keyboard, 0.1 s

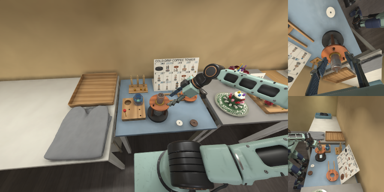R 178 523 416, -47 87 15, -29 1 -96, 69. Base. Camera 762, 0 76 65, 100 0 0

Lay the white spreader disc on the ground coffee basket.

> d12 f16 s7 k1 e2 l3
